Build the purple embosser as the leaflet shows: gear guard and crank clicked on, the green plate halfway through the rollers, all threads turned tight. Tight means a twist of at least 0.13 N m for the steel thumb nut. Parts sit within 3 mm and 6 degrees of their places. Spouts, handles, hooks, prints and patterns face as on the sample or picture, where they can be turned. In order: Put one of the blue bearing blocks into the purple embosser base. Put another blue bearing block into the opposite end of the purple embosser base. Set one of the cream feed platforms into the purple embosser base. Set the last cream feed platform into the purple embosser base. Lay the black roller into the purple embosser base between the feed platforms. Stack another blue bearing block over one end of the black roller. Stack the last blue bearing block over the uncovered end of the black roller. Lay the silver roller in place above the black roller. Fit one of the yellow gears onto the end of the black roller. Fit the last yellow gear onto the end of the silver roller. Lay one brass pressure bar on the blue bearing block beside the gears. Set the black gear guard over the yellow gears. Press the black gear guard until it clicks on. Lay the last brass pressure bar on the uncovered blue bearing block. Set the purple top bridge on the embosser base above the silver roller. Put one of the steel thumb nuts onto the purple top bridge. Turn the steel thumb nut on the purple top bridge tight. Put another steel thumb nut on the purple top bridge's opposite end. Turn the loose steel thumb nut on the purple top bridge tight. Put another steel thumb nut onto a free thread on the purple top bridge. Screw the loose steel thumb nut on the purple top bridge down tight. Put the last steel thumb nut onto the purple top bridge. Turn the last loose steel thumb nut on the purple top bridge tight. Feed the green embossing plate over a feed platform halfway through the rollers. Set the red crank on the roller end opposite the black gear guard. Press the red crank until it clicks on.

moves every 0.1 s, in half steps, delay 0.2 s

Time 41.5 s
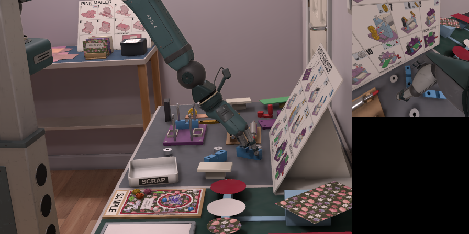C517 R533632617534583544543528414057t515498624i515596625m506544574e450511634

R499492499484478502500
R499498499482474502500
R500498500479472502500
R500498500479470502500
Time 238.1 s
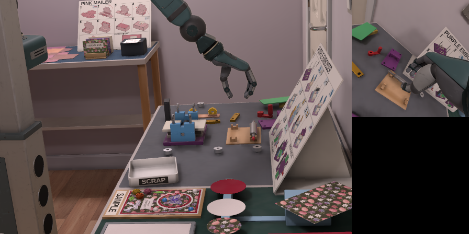C517 R538612663503600503599497486032t515523624i524571625m506570626e443502668

R515558487499500499500
R504566496
R500556500
R500538500
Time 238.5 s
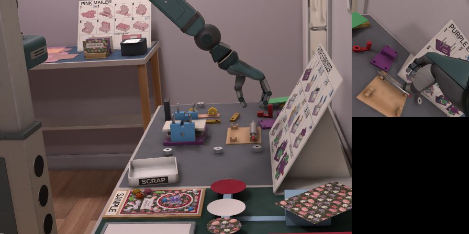C517 R544620658503600501599498487032t515523624i524571625m506570626e447511666

R499520499
hold
hold
hold
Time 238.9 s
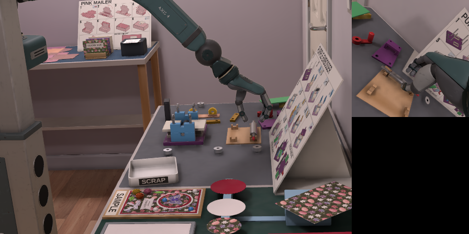C517 R544629658503600501599497487032t515523624i524571625m506570626e448518666

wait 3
R500508500
R500518503
R500528503
R500532500
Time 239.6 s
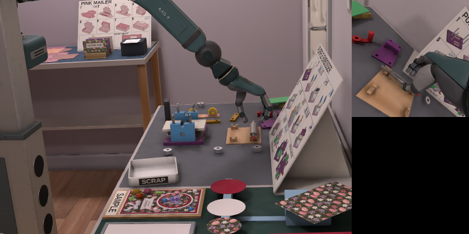C517 R544631658503600501599497487032t515523624i524571625m506570626e448520666

R500530500
R500522500
hold
hold
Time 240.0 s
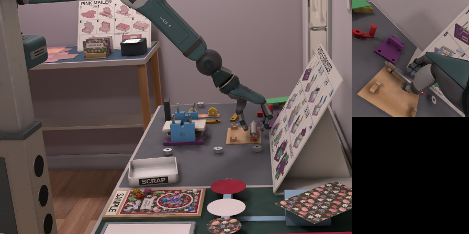C517 R544637658503600501599497487032t515523624i524571625m506570626e449524666

hold
hold
R500500500t500504500i500496500m500494499
hold
Ri500495500
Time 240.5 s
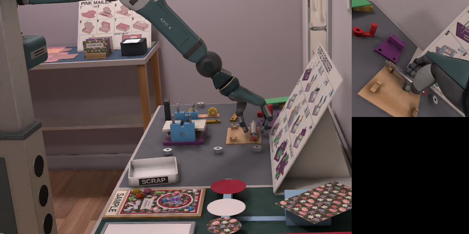C517 R544638658503600501599497487031t515524624i524570625m506569626e449526666

Rt500503500i500495500m500495500
Ri500495500
Rt500503500i500495500m500496500
Rt500503500i500495500m500495500
